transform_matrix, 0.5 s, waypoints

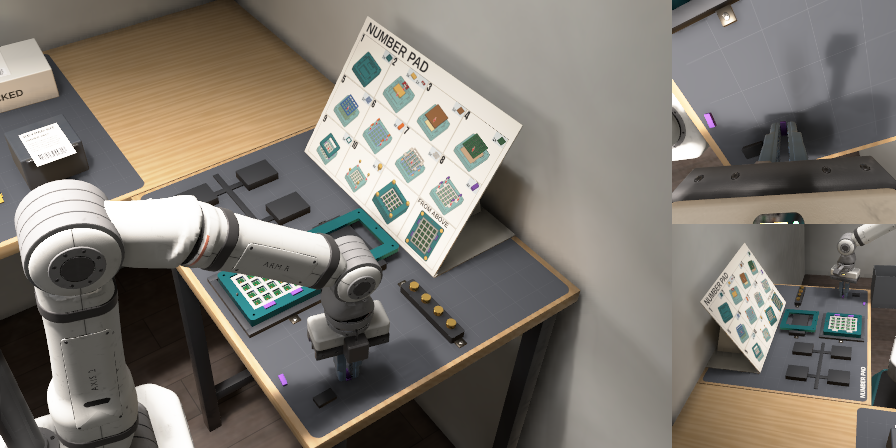R 415 8 15, 0 0 -100, 100 -7 0, 10. Camera 134 -634 985, 27 67 -69, 93 -38 0
matrix: 0.070 0.998 -0.005 0.415 0.998 -0.070 -0.004 0.008 -0.004 -0.005 -1.000 0.015; gripper: 0.010

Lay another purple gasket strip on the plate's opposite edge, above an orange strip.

matrix: 0.135 0.991 -0.008 0.414 0.991 -0.135 0.012 0.008 0.011 -0.009 -1.000 0.029; gripper: 0.000
